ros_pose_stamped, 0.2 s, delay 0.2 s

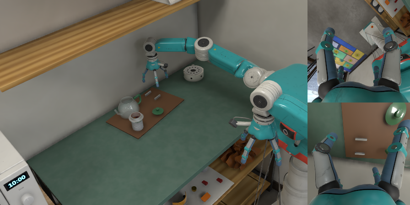R 266 -814 138, -1 0 -100, 91 -42 -1, 119, tips 0 -66 123, 95 0 110, 0 66 123, -95 0 109. L 413 71 344, 0 0 -100, 0 -100 0, 126, tips 0 73 123, 73 0 123, 0 -73 123, -73 0 123. Base. Camera 1030 553 1109, -38 -71 -59, -83 54 -12
right_pose: {position: {x: 0.2658, y: -0.8136, z: 0.1384}, orientation: {x: -0.842, y: -0.540, z: 0.002, w: 0.004}}
right_gripper: {position: 0.1189}
right_thumb: {thumb_x: 0.0000, thumb_y: -0.0664, thumb_z: 0.1228}
right_index: {index_x: 0.0945, index_y: 0.0000, index_z: 0.1101}
right_middle: {middle_x: 0.0000, middle_y: 0.0659, middle_z: 0.1230}
right_ring: {ring_x: -0.0953, ring_y: 0.0000, ring_z: 0.1095}
left_pose: {position: {x: 0.4126, y: 0.0710, z: 0.3436}, orientation: {x: 1.000, y: 0.000, z: -0.001, w: 0.000}}
left_gripper: {position: 0.1261}
left_thumb: {thumb_x: 0.0000, thumb_y: 0.0727, thumb_z: 0.1231}
left_index: {index_x: 0.0728, index_y: 0.0000, index_z: 0.1231}
left_middle: {middle_x: 0.0000, middle_y: -0.0728, middle_z: 0.1231}
left_ring: {ring_x: -0.0728, ring_y: 0.0000, ring_z: 0.1231}
base: {forward: 0.0000, left: 0.0000, turn_left: 0.000}

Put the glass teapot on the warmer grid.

right_pose: {position: {x: 0.3053, y: -0.8088, z: 0.1376}, orientation: {x: -0.851, y: -0.525, z: 0.007, w: 0.000}}
right_gripper: {position: 0.1191}
right_thumb: {thumb_x: 0.0000, thumb_y: -0.0662, thumb_z: 0.1226}
right_index: {index_x: 0.0962, index_y: 0.0000, index_z: 0.1086}
right_middle: {middle_x: 0.0000, middle_y: 0.0659, middle_z: 0.1228}
right_ring: {ring_x: -0.0962, ring_y: 0.0000, ring_z: 0.1090}
left_pose: {position: {x: 0.4128, y: 0.0712, z: 0.3435}, orientation: {x: 1.000, y: 0.000, z: -0.001, w: 0.000}}
base: {forward: -0.0002, left: 0.0000, turn_left: 0.000}
